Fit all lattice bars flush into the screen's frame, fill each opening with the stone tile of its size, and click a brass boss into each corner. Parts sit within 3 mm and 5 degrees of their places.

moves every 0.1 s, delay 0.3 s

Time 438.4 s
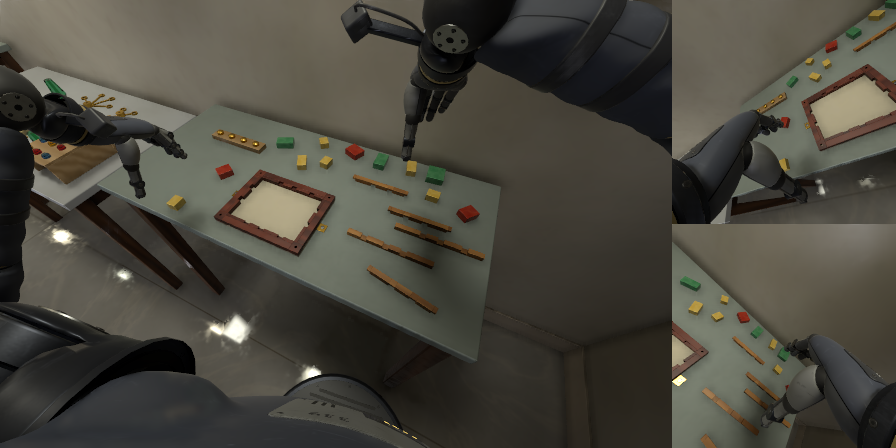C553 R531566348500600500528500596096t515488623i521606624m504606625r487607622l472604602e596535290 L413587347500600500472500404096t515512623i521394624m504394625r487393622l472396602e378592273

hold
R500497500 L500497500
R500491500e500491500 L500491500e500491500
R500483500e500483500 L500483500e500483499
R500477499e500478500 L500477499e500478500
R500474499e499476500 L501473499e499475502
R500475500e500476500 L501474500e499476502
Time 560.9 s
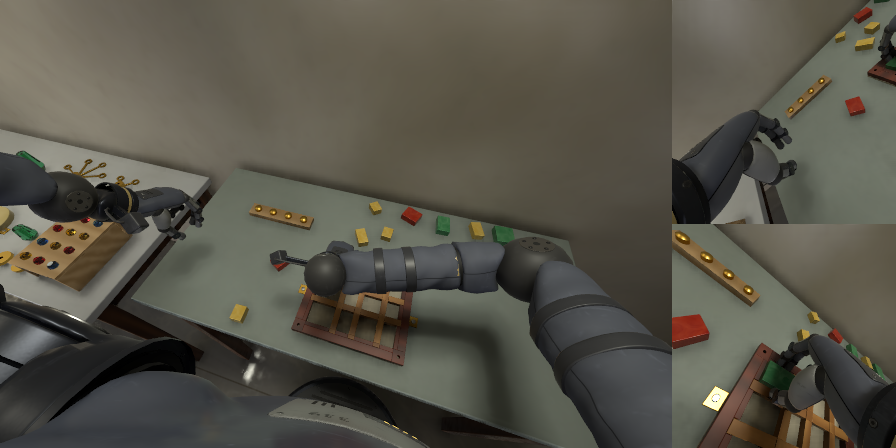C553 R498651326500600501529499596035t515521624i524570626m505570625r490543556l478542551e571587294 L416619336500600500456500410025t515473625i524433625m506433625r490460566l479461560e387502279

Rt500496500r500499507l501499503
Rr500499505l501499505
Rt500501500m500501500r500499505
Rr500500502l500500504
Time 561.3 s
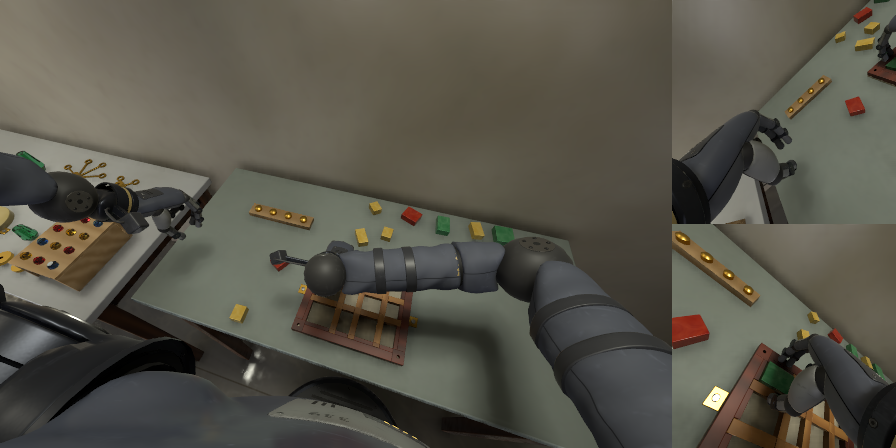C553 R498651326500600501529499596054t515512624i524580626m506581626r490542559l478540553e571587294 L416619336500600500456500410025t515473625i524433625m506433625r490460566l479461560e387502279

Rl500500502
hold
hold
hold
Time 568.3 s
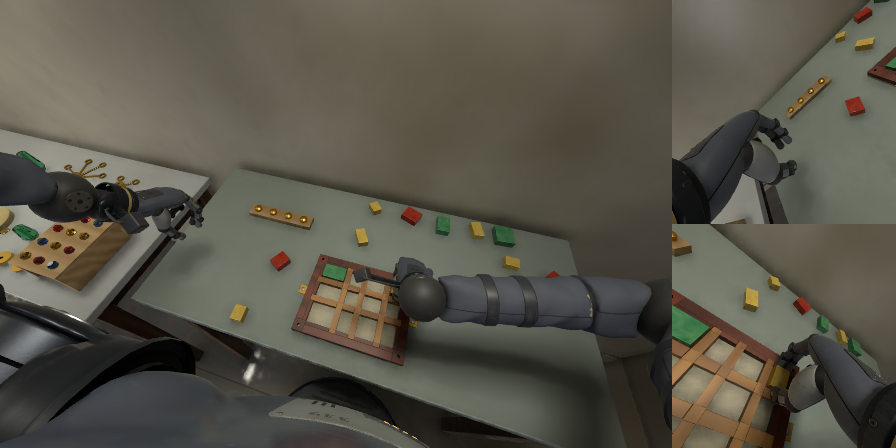C553 R537651315499600501532500595030t515523624i524567625m506568625r490543556l478542551e607583277 L416619336500600500456500410025t515473625i524433625m506433625r490460566l479461560e387502279

hold
hold
R499500500
hold
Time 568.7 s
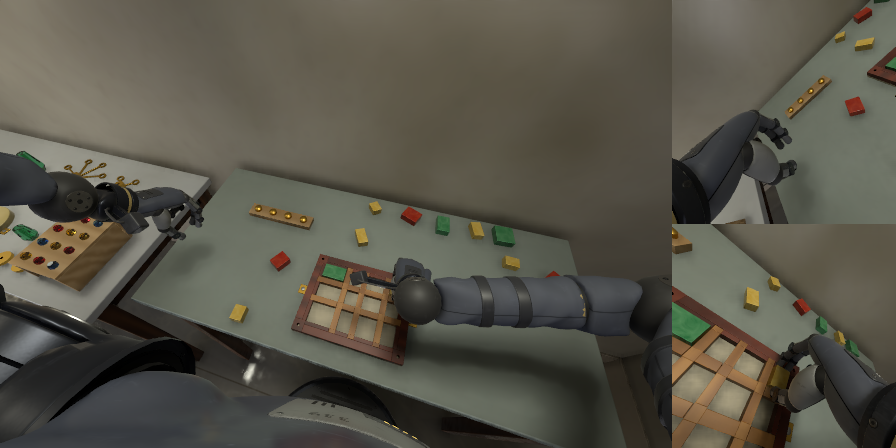C553 R536651315500600501532499595030t516523624i524567625m506568625r489543556l478542551e606584277 L416619336500600500456500410025t515473625i524433625m506433625r490460566l479461560e387502279

hold
Rt502522494i499488497m499490496
Rt500508499i500496499m500496499
Rt500499500i500501500m500501500
Rt500498500i500502500m500502500
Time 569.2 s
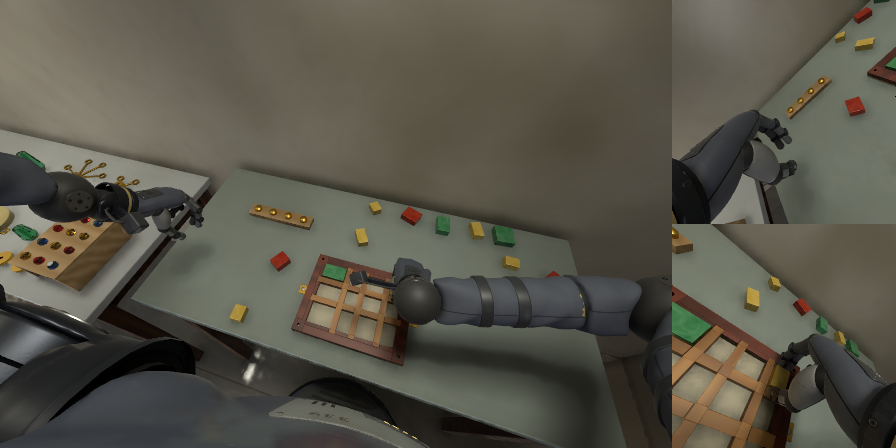C553 R536651315500600501532499595030t516523624i524568625m506568625r489543556l478542551e606584277 L416619336500600500456500410025t515473625i524433625m506433625r490460566l479461560e387502279

Rt500497500i500503500m500503500
Rt500497500i500504500m500504500
Rt500490500i499512500m500512500r500498504l501498503
Rt500485500i499518500m500517500r500499503l500499503
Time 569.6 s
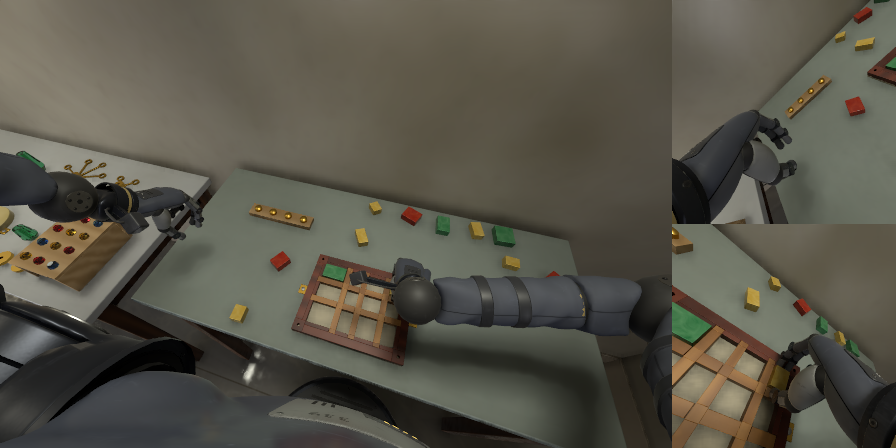C553 R536651315500600501532499595035t515520624i524570626m506570625r489543556l478542551e606584277 L416619336500600500456500410025t515473625i524433625m506433625r490460566l479461560e387502279

Rt500488500r500498507l500499504
Rr500500504l500499502
Rr500500504l501498504
Rr500500502
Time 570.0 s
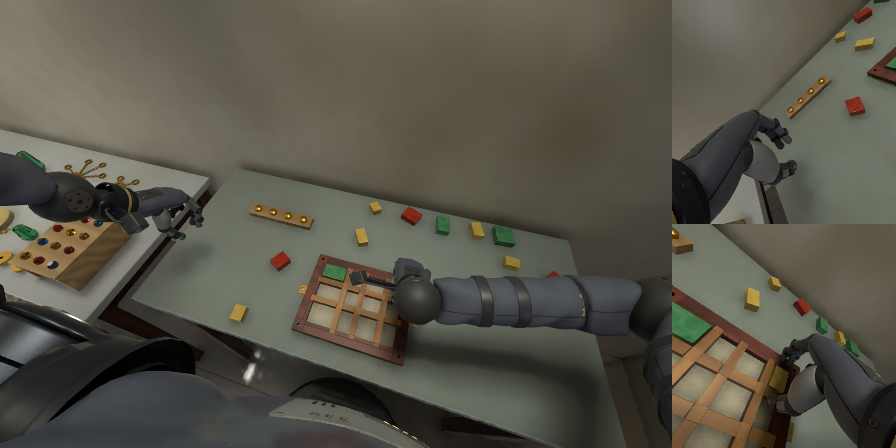C553 R536651315500600501532499595065t515507625i523587626m506587625r490541560l478541554e606584277 L416619336500600500456500410025t515473625i524433625m506433625r490460566l479461560e387502279

Rr500500502l501499503
Rr500500502
R500499500
R500493500r500499501l500500501
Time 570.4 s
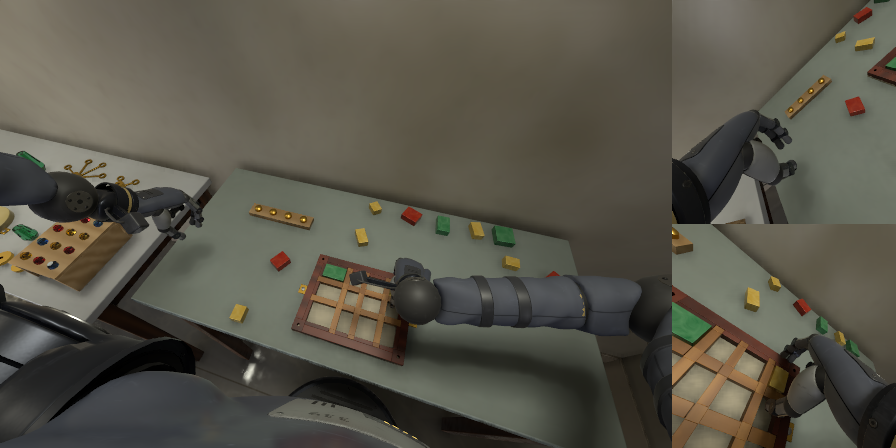C553 R536651315500600501532499595069t515505624i523589626m506589625r490541565l479539559e606584277 L416619336500600500456500410025t515473625i524433625m506433625r490460566l479461560e387502279

R501487501499500499500
R506481503
R514478507
R530484515500499500500
R544492522
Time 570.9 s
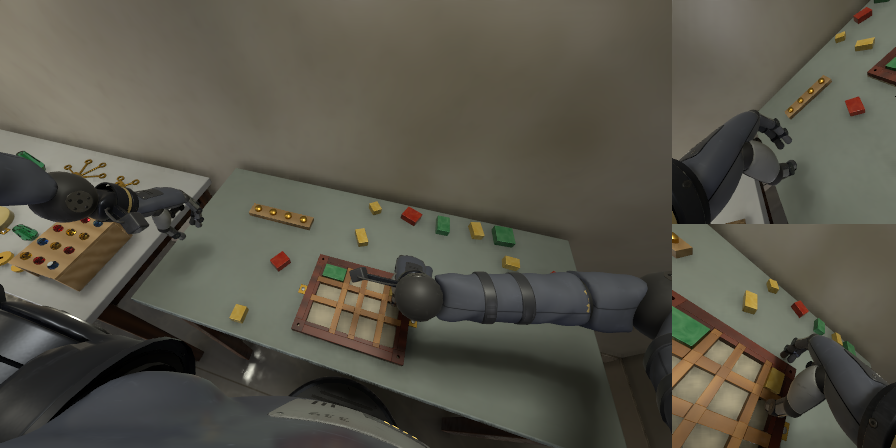C553 R537646315500600500532500595069t515505624i523589626m506589625r490540566l478539559e607581278 L416619336500600500456500410025t515473625i524433625m506433625r490460566l479461560e387502279

R553497525500498500500
R555499526
R555499527500498500500
R554499527
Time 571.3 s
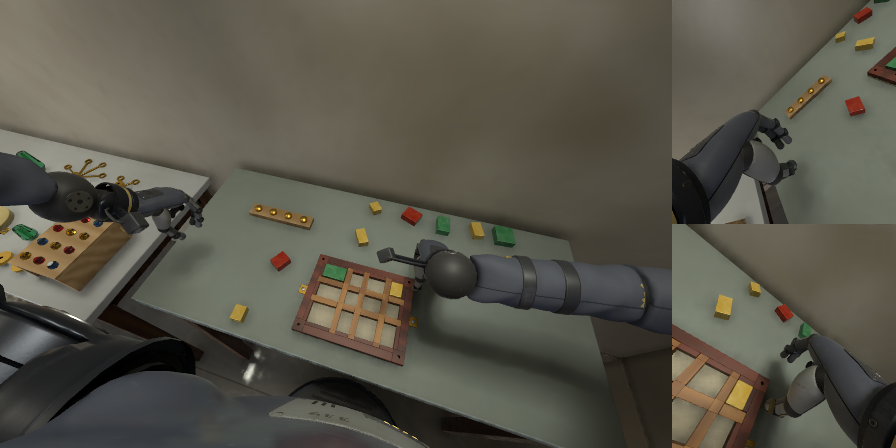C553 R554641324501600500530500595069t515505624i523589626m506589625r490540566l478539560e619572270 L416619336500600500456500410025t515473625i524433625m506433625r490460566l479461560e387502279

R554500527501498500500
R555500527501498500500
R555500527500498500500
R555499527500498500500
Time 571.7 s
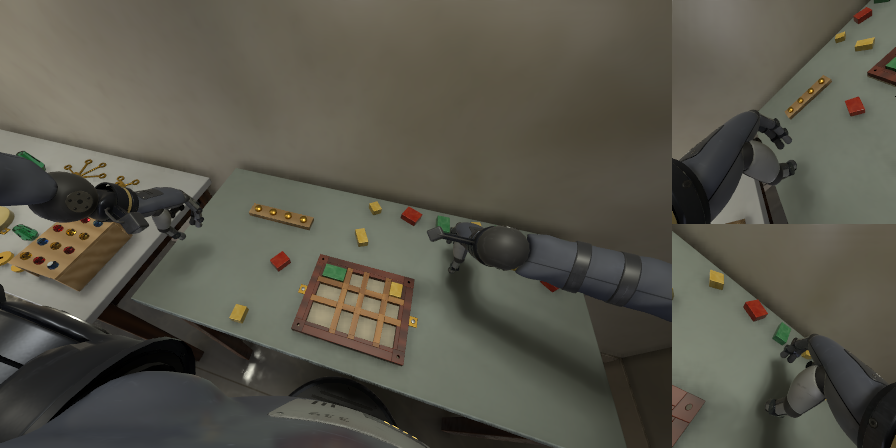C553 R578641336501600500527500596069t515505624i523589626m506589625r490540566l478539560e627566259 L416619336500600500456500410025t515473625i524433625m506433625r490460566l479461560e387502279

R553500526
R551501525501499500500
R546504523501498500500
R539508520
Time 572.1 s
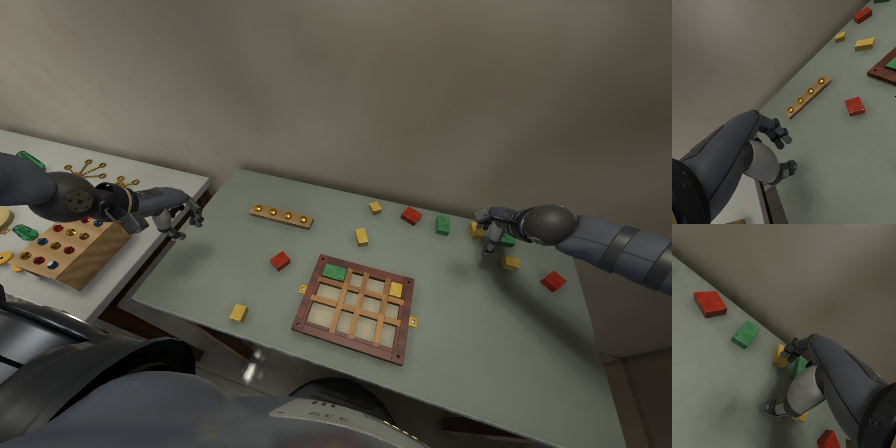C553 R601641347500600499525500597069t515505624i523589626m506589625r490540566l478539560e629563257 L416619336500600500456500410025t515473625i524433625m506433625r490460566l479461560e387502279

R528513514
R518517508500499499500
R508512503
hold
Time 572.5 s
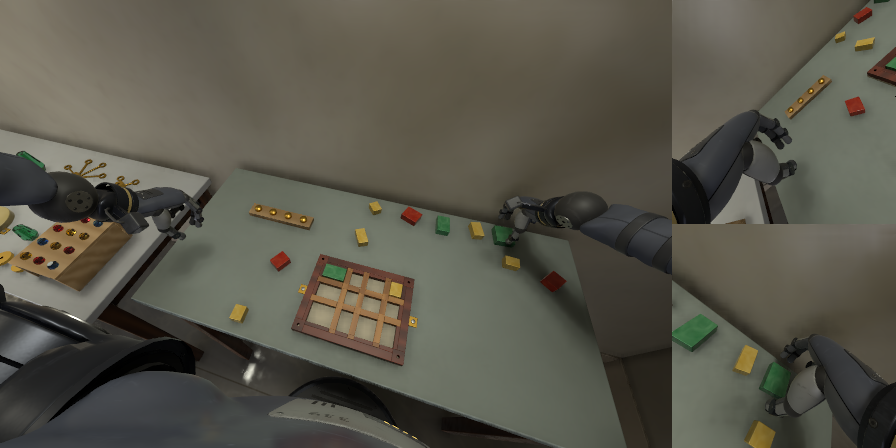C553 R618645356500600500523500597069t515505624i523589626m506589625r490540566l478539560e627563260 L416619336500600500456500410025t515473625i524433625m506433625r490460566l479461560e387502279

hold
hold
R500508500
R500515500500500501500
